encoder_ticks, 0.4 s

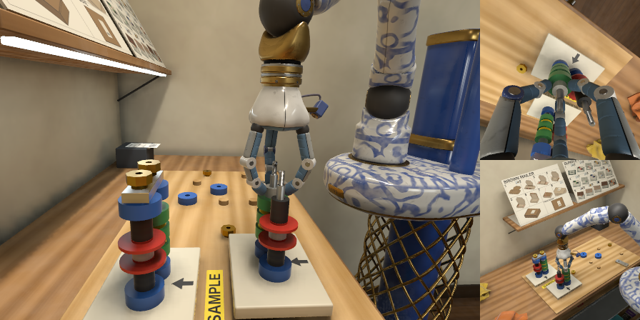R joints -43 34 -24 91 15 58 -59, 509 221 156, 0 0 -100, 28 96 0, 31, tips 0 -24 147, 20 12 147, -20 12 147. Torso joints 525. Base. Camera 713 600 300, -35 -91 -25, -94 35 4
1556,2432,1775,3083,2221,2713,1380,31,0,-24,147,20,12,147,-20,12,147,525,0,0,2048

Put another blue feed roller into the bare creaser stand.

1579,2381,1766,3052,2195,2791,1368,58,0,-37,147,32,19,147,-32,18,147,525,0,0,2048
